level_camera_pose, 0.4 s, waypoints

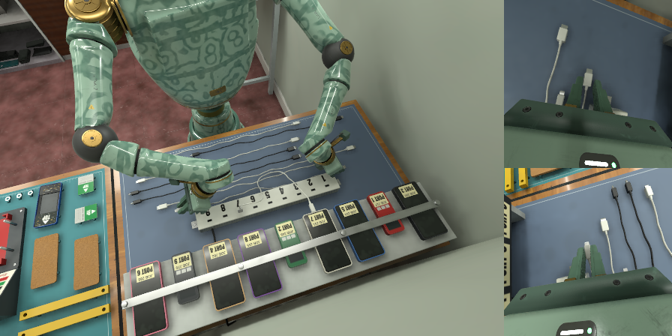R -227 773 274, -62 76 -19, -29 0 96, 11. L 291 805 435, 57 81 14, 31 -6 -95, 20. Base. Camera 832, -1 88 47, 100 1 0
R443693318438576481471500596011 L573701359557581514531494405020 B500500500

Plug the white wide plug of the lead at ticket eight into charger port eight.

R443693318438576481471500596000 L574705359557581513531494405020
